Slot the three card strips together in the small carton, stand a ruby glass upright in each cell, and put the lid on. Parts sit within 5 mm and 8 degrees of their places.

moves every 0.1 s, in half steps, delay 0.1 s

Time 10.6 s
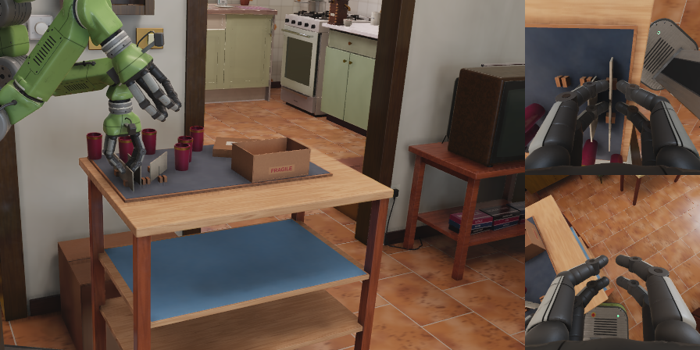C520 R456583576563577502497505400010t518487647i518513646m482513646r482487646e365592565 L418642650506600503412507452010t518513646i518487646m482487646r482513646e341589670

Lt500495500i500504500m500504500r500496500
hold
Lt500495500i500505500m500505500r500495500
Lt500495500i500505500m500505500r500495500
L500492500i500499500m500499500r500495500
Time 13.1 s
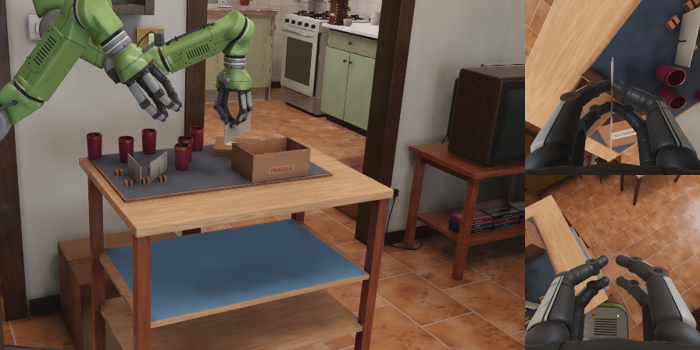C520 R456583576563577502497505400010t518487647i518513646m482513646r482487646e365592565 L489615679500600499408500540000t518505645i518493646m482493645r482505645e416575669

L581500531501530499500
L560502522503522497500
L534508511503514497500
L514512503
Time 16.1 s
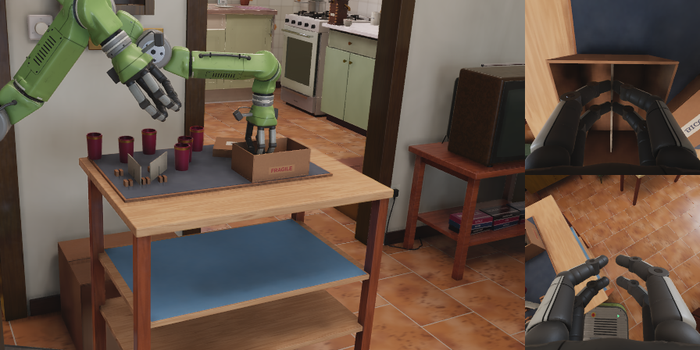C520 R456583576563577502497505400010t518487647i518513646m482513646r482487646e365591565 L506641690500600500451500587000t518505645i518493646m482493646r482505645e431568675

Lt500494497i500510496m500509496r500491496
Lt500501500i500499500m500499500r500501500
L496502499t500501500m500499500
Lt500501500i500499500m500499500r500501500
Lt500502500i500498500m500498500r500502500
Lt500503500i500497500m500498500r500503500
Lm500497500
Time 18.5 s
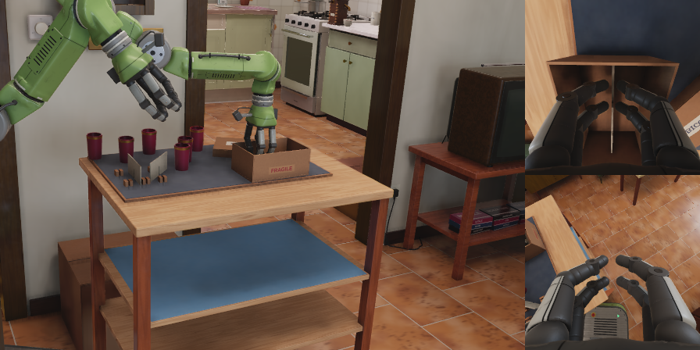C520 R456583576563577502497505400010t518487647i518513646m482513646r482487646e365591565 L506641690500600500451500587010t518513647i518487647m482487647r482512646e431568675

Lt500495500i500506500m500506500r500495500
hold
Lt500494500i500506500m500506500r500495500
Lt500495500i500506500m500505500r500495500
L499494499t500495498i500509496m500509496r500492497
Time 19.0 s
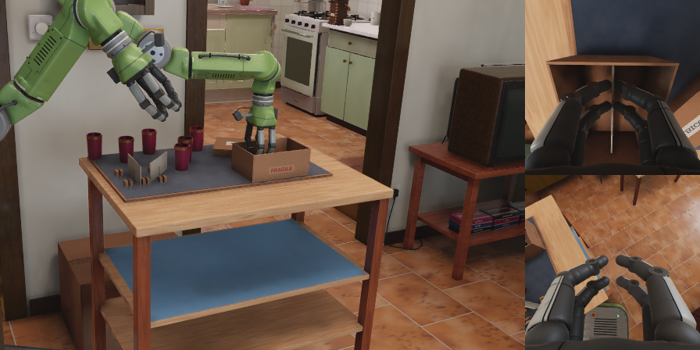C520 R456583576563577502497505400010t518487647i518513646m482513646r482487646e365591565 L506641690500600500451500587001t518508647i518491647m482492647r482509647e431568675

L499488499t500486492i500523487m500522487r500479488
L497486500t500477485i500534477m500533477r500468478
Lt500476484i500534476m500534476r500466476
L499498499t500477485r500467477
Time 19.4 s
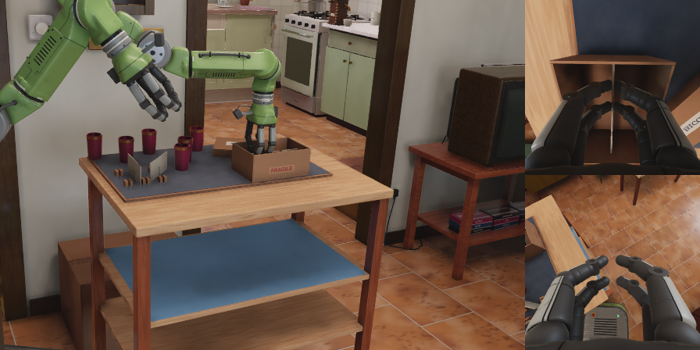C520 R456583576563577502497505400010t518487647i518513646m482513646r482487646e365591565 L506640690499600500451500587000t518506646i518494647m482494646r482507646e431568675

L499504499t500477486r500468478
L499508499
L499508499
L496506499
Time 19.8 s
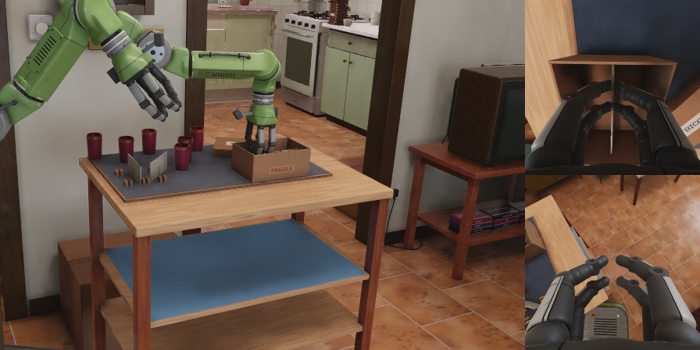C520 R456583576563577502497505400010t518487647i518513646m482513646r482487646e365591565 L506641690500600500451500587000t518506646i518494646m482494646r482506646e431568675

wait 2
Lt500482490i500527484m500526484r500474485
Lt500494497i500510496m500510496r500491496
Lt500501500i500499500m500499500r500501500
Lt500501500i500499500m500499500r500501500
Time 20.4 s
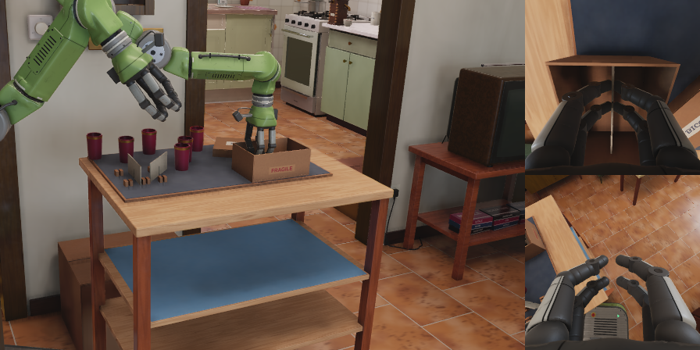C520 R456583576563577502497505400010t518487647i518513646m482513646r482487646e365591565 L506642690500600500451500587000t518507646i518493647m482493646r482507646e431568675

Lt500501500i500498500m500499500r500501500
Lt500502500m500498500r500501500
Lt500503499i500497499m500497499r500503499
Lm500497499
Lt500501500r500502500
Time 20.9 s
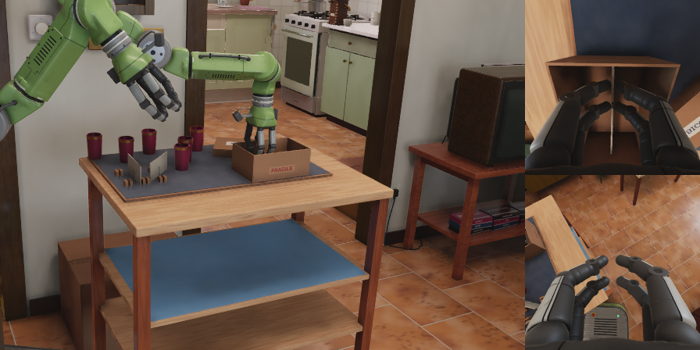C520 R456583576563577502497505400010t518487647i518513646m482513646r482487646e365592565 L506642690500600500451500587005t518511646i518490646m482490646r482510646e431568675

Lt500501501i500498501m500498501r500502501
Lt500501501m500498501
hold
Lt500501500i500499500
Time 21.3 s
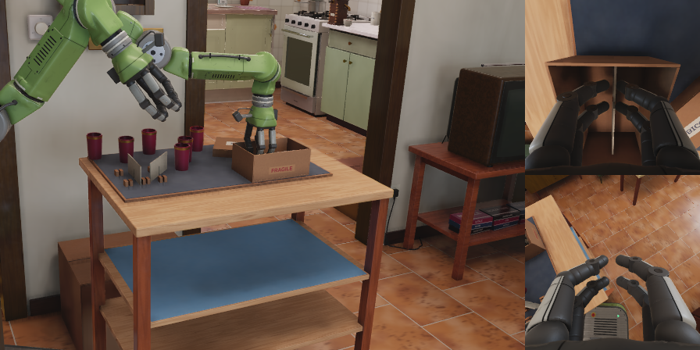C520 R456583576563577502497505400010t518487647i518513646m482513646r482487646e365591565 L506642690500600500451500587009t518512646i518488647m482488647r482512646e431568675

hold
hold
hold
hold
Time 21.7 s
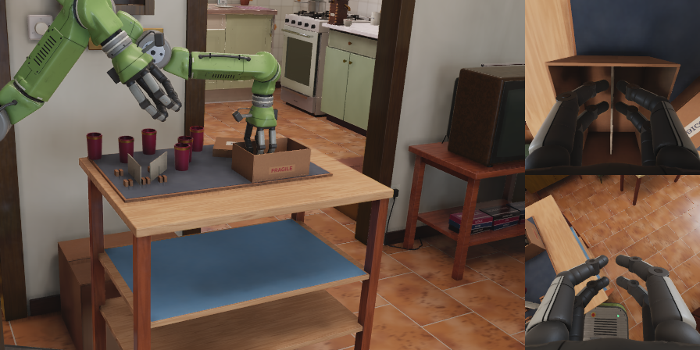C520 R456583576563577502497505400010t518487647i518513646m482513646r482487646e365591565 L506642690500600500451500587010t518513646i518487647m482487647r482512646e431568675

hold
L499484499
L496468499500498500500
L482446496497494503500
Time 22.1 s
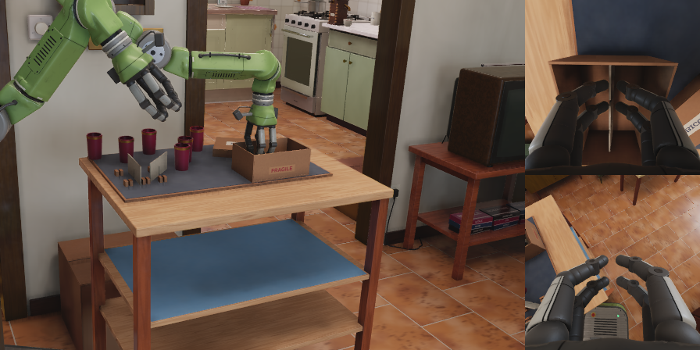C520 R456583576563577502497505400010t518487647i518513646m482513646r482487646e365591565 L506640690500600500451500587010t518513646i518487647m482487647r482512646e431568675

L464432491496490504500
L440444487494482509500
L419464483492474514500
L411482480489470517500
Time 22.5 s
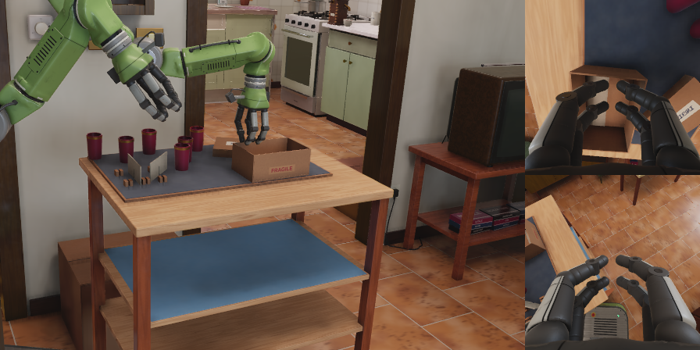C520 R456583576563577502497505400010t518487647i518513646m482513646r482487646e365591565 L496628688496600496441501581010t518513646i518487647m482487647r482512646e425573675

L411494480488470516500
L412500482486470514500
L409500482486470514500
L409500482485470513500
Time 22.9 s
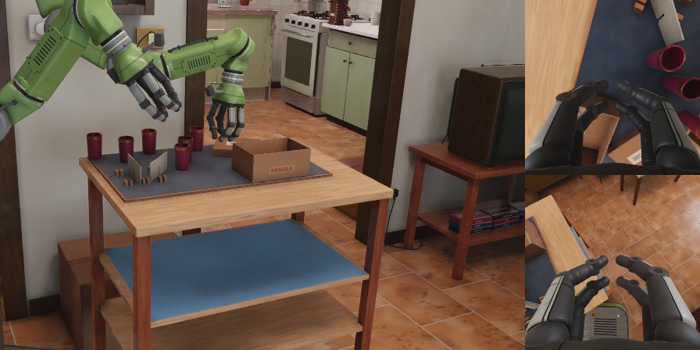C520 R456583576563577502497505400010t518487647i518513646m482513646r482487646e365591565 L477627683488598486425501566010t518513646i518487647m482487647r482512646e413578674

L408502480485470513500
L409500479485470513500
L409500479485470510500
L408502480483470509500
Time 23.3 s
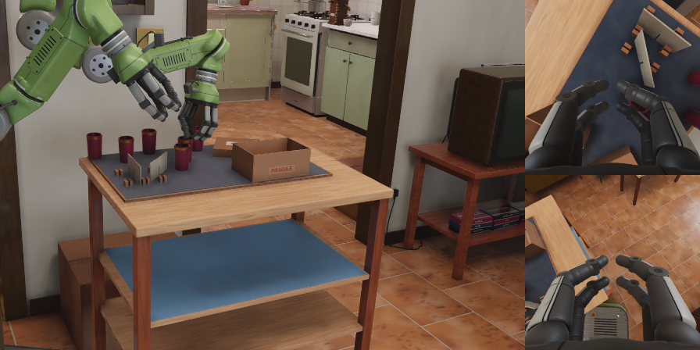C520 R456583576563577502497505400010t518487647i518513646m482513646r482487646e365591565 L458626679486595472412501547010t518513646i518487647m482487647r482512646e397578672

L411504480483470509500
L419512483485472507500
L430524486486476506500
L457530489490486504500
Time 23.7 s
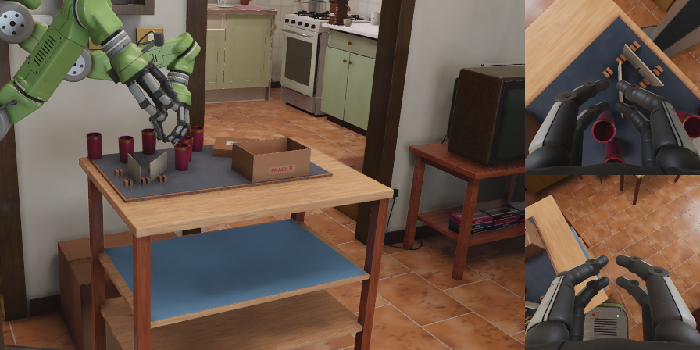C520 R456583576563577502497505400010t518487647i518513646m482513646r482487646e365591565 L440628675489591459404501527010t518513646i518487647m482487647r482512646e379578668

L483530495
L494520500
L497508500
L499502499
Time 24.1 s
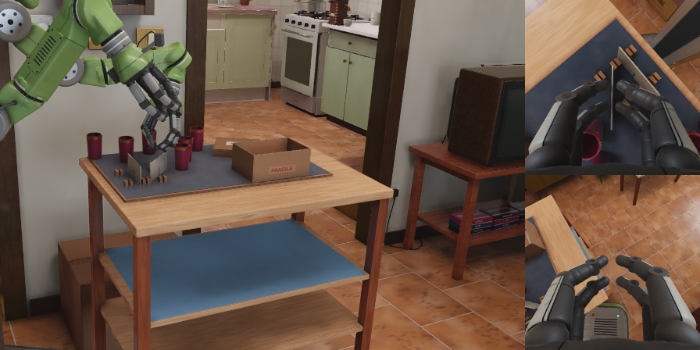C520 R456583576563577502497505400010t518487647i518513646m482513646r482487646e365591565 L436633674490589456403500523010t518513646i518487647m482487647r482512646e374581667

hold
hold
hold
hold
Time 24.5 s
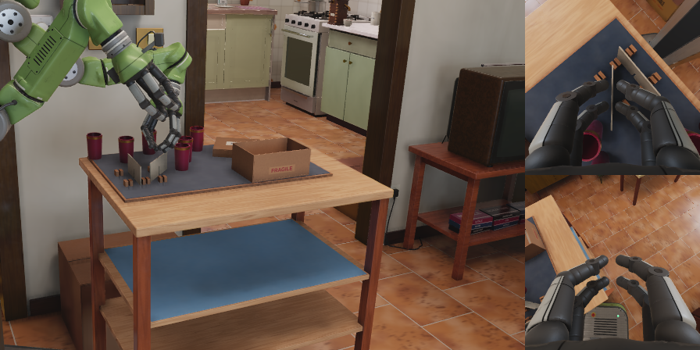C520 R456583576563577502497505400010t518487647i518513646m482513646r482487646e365591565 L436634674489589456403500523010t518513646i518487647m482487647r482512646e374581667

hold
L499500501
L499500501
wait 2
L510492501503496500500
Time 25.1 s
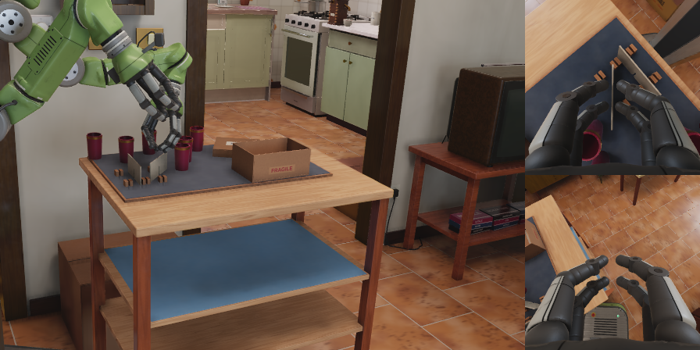C520 R456583576563577502497505400010t518487647i518513646m482513646r482487646e365591565 L436634674489589456403500523010t518513646i518487647m482487647r482512646e374581667

L526482502504492499500e514486505
L545470505507488498500
L562460510511482497500
L577452513514478497500
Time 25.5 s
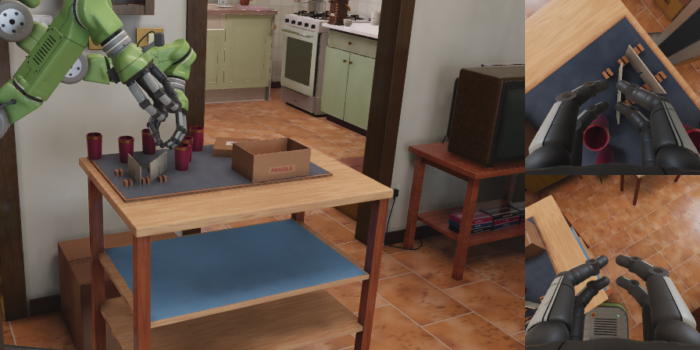C520 R456583576563577502497505400010t518487647i518513646m482513646r482487646e365591565 L442630675492590458402500518010t518513646i518487647m482487647r482512646e378579668

L582446513516476498500
L585444513516476498500
L586444511514476500500
L585444513514476500500
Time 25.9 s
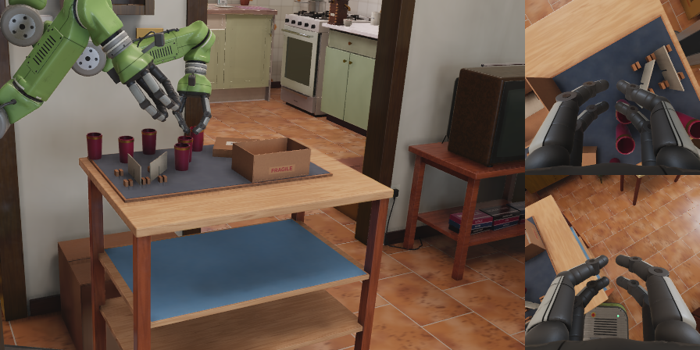C520 R456584576563577502497505400010t518487647i518513646m482513646r482487646e365591565 L460620678499595468400499501010t518513646i518487647m482487647r482512646e390573672

L585444513516476498500
L585444513516476498500
L586444511516476501500
L586444511514476503500
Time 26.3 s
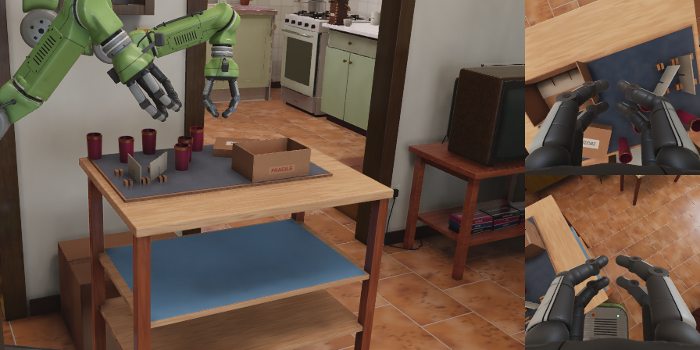C520 R456583576563577502497505400010t518487647i518513646m482513646r482487646e365591565 L480608681503598478402499483010t518513646i518487647m482487647r482512646e406564674

L586446511514476503500
L587446514516476501500
L585444513517476503500
L579448513514478503500
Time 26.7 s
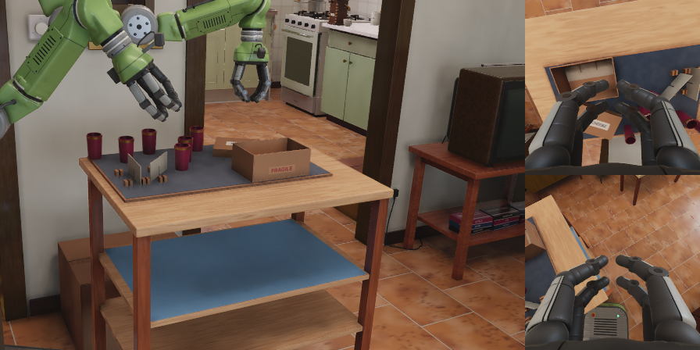C520 R456583576563577502497505400010t518487647i518513646m482513646r482487646e365591565 L500596685503599490406499465010t518513646i518487647m482487647r482512646e424551675

L571454510511482503500e574432501
L551466508509486503500e555450500
L531478505506490500500e535466498
L511488503e516484498
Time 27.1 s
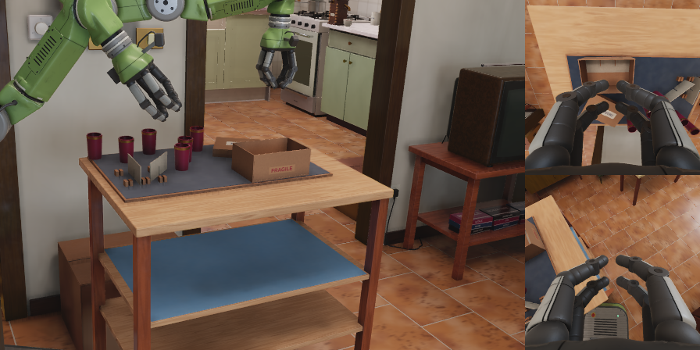C520 R456584576564577502497505400010t518487647i518513646m482513646r482487646e365592565 L515587687500600498412499452010t518513646i518487647m482487647r482512646e440535675

Le506498500
L496498499501500499500
hold
L497500497500500500500
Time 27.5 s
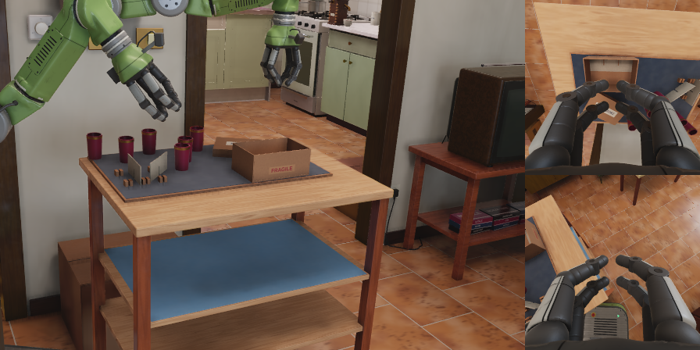C520 R456583576563577502497505400010t518487647i518513646m482513646r482487646e365592565 L517585688500600500413500450010t518513646i518487647m482487647r482512646e441533675

hold
R499506499 L497504500
R499516499e499514499 L497514500e503518500
R497528500e501530501 L496528499e503532500
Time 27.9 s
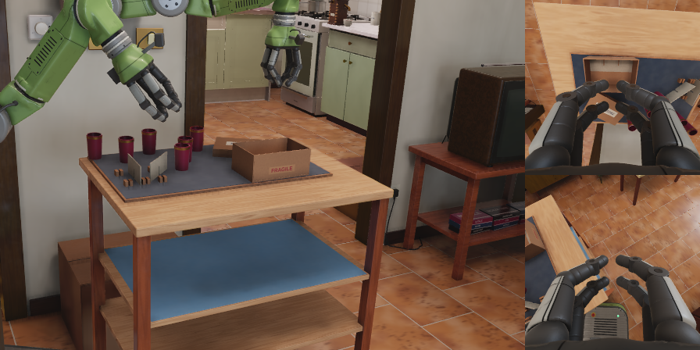C520 R456584576563577502497505400010t518487647i518513646m482513646r482487646e365592565 L518586688500600500413500450010t518513646i518487647m482487647r482512646e441534675

R496538499e503540500 L496538499e503540500
R499546499e499546499 L496546499e503544500
R499552499e496548499 L497550500e503548500
R499550499e497548500 L497548500e503546500
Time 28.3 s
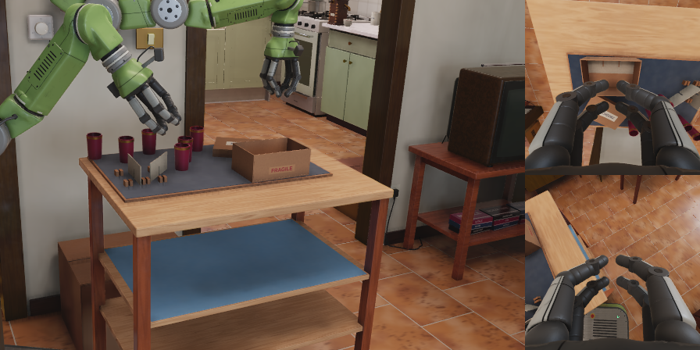C520 R456592576564577502497505400010t518487647i518513646m482513646r482487646e364600565 L517595688500600500413500450010t518513646i518487647m482487647r482512646e441542675

R497546500e500546500 L496544499e503544500
R496542499e503544500 L496542499e501542499
R496540499e503544500 L497540497e503542500
R499540499e504544501 L497540497e503542500
